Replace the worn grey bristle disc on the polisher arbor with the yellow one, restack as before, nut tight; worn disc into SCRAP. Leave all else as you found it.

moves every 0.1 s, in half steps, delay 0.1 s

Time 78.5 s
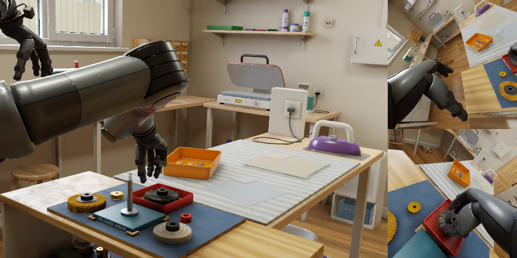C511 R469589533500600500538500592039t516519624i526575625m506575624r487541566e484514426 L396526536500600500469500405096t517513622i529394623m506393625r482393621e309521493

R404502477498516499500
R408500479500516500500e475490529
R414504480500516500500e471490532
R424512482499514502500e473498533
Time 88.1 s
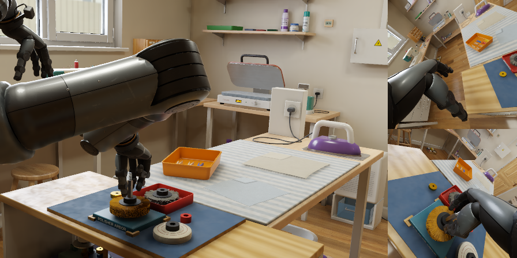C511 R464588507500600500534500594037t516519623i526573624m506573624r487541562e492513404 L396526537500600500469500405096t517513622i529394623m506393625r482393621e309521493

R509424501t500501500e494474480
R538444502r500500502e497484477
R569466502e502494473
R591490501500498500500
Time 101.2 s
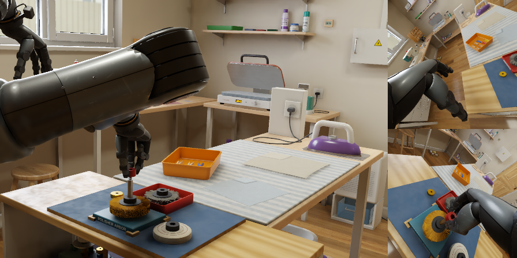C511 R463578506500600500530500595019t517529623i525564624m506565624r486543556e492509401 L396526536500600500469500405096t517513622i529394623m506393625r482393621e309521493

R500510500
R500508500
R498508499
R498510499
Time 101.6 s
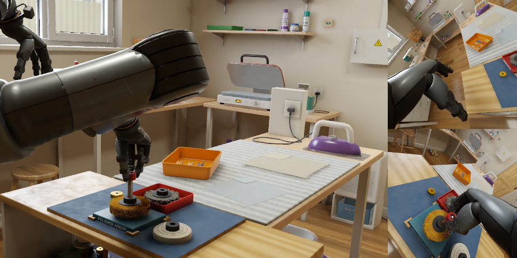C511 R463580506500600500530500595019t517529623i525565624m506565624r486543556e492510401 L396526536500600500469500405096t517513622i529394623m506393625r482393621e309521493

R500510500
R501510498e497496505
R500508500
R498504499
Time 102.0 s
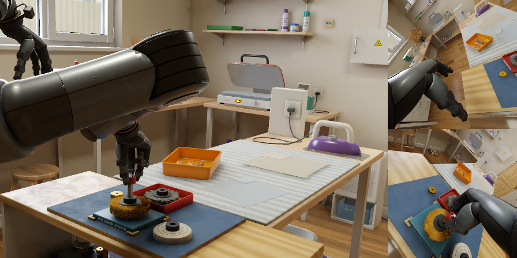C511 R463583506500600500530500595019t517529623i525565624m506565624r486543556e492510402 L396526536500600500469500405096t517513622i529394623m506393625r482393621e309521493

hold
R500500500
hold
R500502500
R500510500
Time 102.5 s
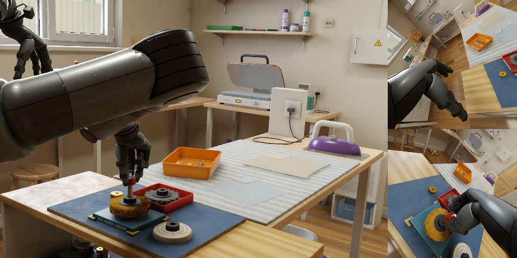C511 R463583506500600500530500595019t517529623i525565624m506565624r486543556e492510402 L396526536500600500469500405096t517513622i529394623m506393625r482393621e309521493

R500518500
R501530498
R501536498
R500532500500502500500
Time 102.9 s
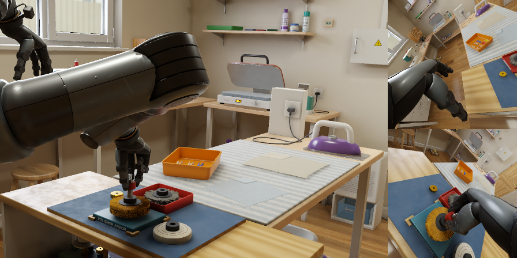C511 R463587506500600500530500595019t517529623i525565624m506565624r486543556e492511403 L396526536500600500469500405096t517513622i529394623m506393625r482393621e309521493

R500522500
hold
hold
Rt501511497i500495498
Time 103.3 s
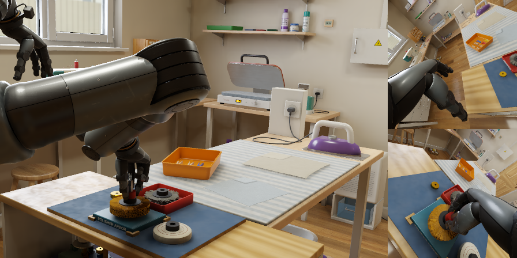C511 R463592506500600500531500595019t517529623i525564624m506565624r486543556e492513404 L396526536500600500469500405096t517513622i529394623m506393625r482393621e309521493

R500502500t501509498
Rt501507498i500497499m500497499
Rt500502500i500499500m500499500
Rt500499500i500500501m500501500
Rt500499500i500501500m500501500
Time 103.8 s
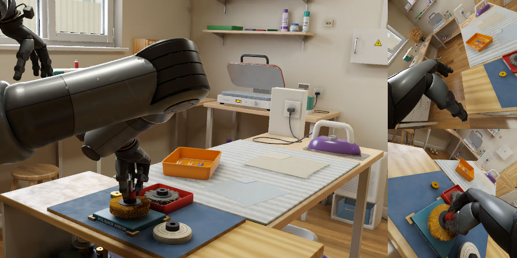C511 R463592506500600500531500595021t517528624i525565624m506565624r486543556e492513404 L396526536500600500469500405096t517513622i529394623m506393625r482393621e309521493

Rt500498500i500502500m500502500
Rm500502500
R500500500t500498500i500502500m500503500
R500492500t500493500i501507500m500510501r500499503
R500478500m500511501r500499505
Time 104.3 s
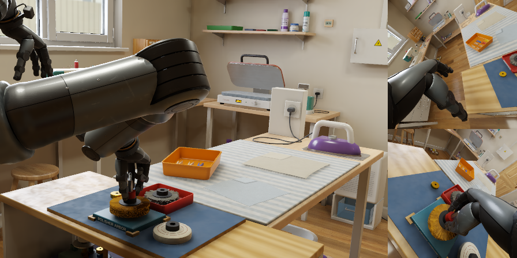C511 R463592506500600500531500595025t517526624i525567624m506567624r486543556e492513404 L396526536500600500469500405096t517513622i529394623m506393625r482393621e309521493

R500458500m500506500r500499505
R500440500i500502500m500501500r500499506
R502430497r500499505
R508434491m500499500r500499504e495478474
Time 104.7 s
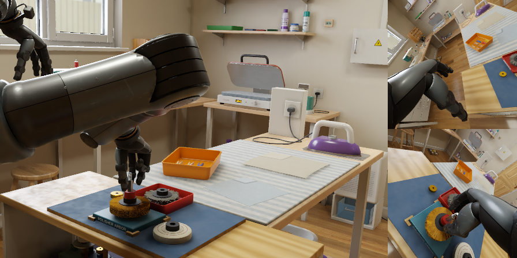C511 R464584506500600500531500595039t517519624i526574624m506576624r487541563e492511402 L396526536500600500469500405096t517513622i529394623m506393625r482393621e309521493

R530452474
R554474458
R571492445
R575506438
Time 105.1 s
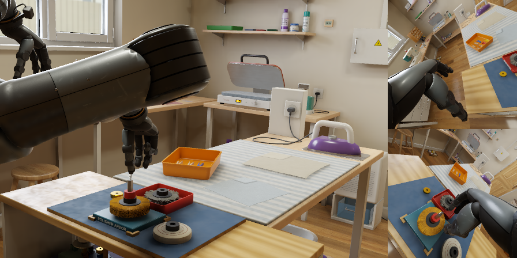C511 R470573501500600500531500595039t517519624i526574624m506575624r487540566e492509392 L395526537500600500469500405096t517513622i529394623m506393625r482393621e310521493

R574520440
R567534445498502499500
R554556458
R538574472
